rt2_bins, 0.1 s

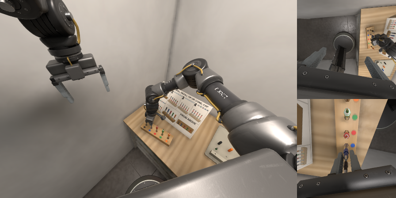R 498 -137 123, 0 -1 -100, -83 55 0, 19. L 430 119 542, -9 -2 -100, 25 -97 0, 110. Base. Camera 128 -19 782, 67 -17 -72, -24 -97 0

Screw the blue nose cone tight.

0 128 128 128 128 128 171 210 128 128 128 128 128 128 0 128 128 128
